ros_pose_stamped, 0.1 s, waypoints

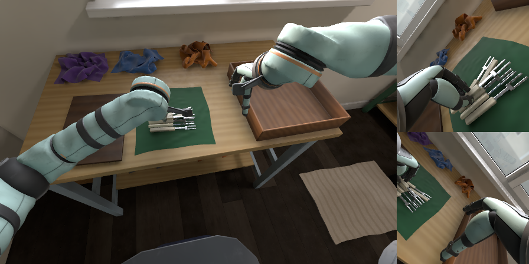R 488 -188 170, 0 0 -100, 100 0 0, 81, tips 13 -10 103, 18 89 104, 3 90 105. L 553 7 48, 0 0 -100, -100 3 0, 8, tips 14 -27 105, 18 -47 106, 3 -48 105. Base. Camera 201 -17 488, 52 -14 -84, -18 -98 5
right_pose: {position: {x: 0.4876, y: -0.1878, z: 0.1699}, orientation: {x: -0.707, y: -0.707, z: 0.001, w: 0.001}}
right_gripper: {position: 0.0806}
right_thumb: {thumb_x: 0.0126, thumb_y: -0.0103, thumb_z: 0.1033}
right_index: {index_x: 0.0178, index_y: 0.0890, index_z: 0.1043}
right_middle: {middle_x: 0.0034, middle_y: 0.0896, middle_z: 0.1053}
left_pose: {position: {x: 0.5526, y: 0.0069, z: 0.0476}, orientation: {x: 0.695, y: -0.719, z: 0.000, w: 0.001}}
left_gripper: {position: 0.0080}
left_thumb: {thumb_x: 0.0139, thumb_y: -0.0273, thumb_z: 0.1045}
left_index: {index_x: 0.0182, index_y: -0.0473, index_z: 0.1058}
left_middle: {middle_x: 0.0033, middle_y: -0.0484, middle_z: 0.1049}
base: {forward: 0.0000, left: 0.0000, turn_left: 0.000}

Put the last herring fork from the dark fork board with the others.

right_pose: {position: {x: 0.4876, y: -0.1878, z: 0.1699}, orientation: {x: -0.707, y: -0.707, z: 0.000, w: 0.000}}
left_pose: {position: {x: 0.5518, y: 0.0060, z: 0.0404}, orientation: {x: 0.695, y: -0.719, z: 0.001, w: 0.001}}
left_gripper: {position: 0.0000}
left_thumb: {thumb_x: 0.0168, thumb_y: -0.0445, thumb_z: 0.0985}
left_index: {index_x: 0.0167, index_y: -0.0354, index_z: 0.1008}
left_middle: {middle_x: 0.0035, middle_y: -0.0431, middle_z: 0.1023}
base: {forward: -0.0007, left: -0.0007, turn_left: 0.000}
